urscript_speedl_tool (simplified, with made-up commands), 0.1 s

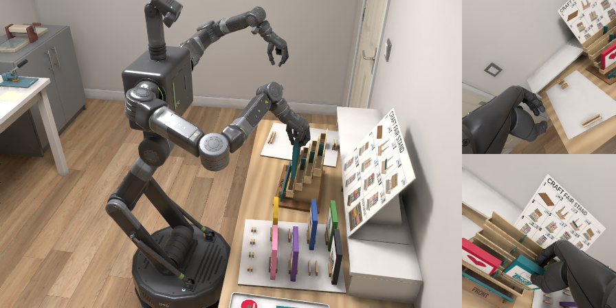R 233 862 1315, 2 100 0, 97 -2 -26, 11, tips 15 33 125, 23 58 126, 7 59 126, -11 43 55, -22 42 51. L 200 768 1832, 0 100 -1, -96 0 27, 16, tips 15 -31 124, 24 -62 126, 6 -63 125, -10 -40 66, -21 -39 60. Base. Camera 1128, -1 57 82, 100 1 0

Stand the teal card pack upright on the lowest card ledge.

right: speedl(in_tool([0.000, -0.028, 0.052, 0.01, 0.05, 0.09]), a=5)
right: rq_move(255)
right: set_thumb([0.000, 0.000, 0.000])
right: set_index([0.000, 0.000, 0.000])
right: set_middle([0.000, 0.000, 0.000])
right: set_ring([0.000, 0.000, 0.000])
right: set_little([0.000, 0.000, 0.000])
left: speedl(in_tool([0.000, 0.000, 0.000, 0.00, 0.00, 0.00]), a=5)
left: rq_move(213)
left: set_thumb([0.000, 0.000, 0.000])
left: set_index([0.000, 0.000, 0.000])
left: set_middle([0.000, 0.000, 0.000])
left: set_ring([0.000, 0.000, 0.000])
left: set_little([0.000, 0.000, 0.000])
set_base([0.000, 0.000, 0.00])
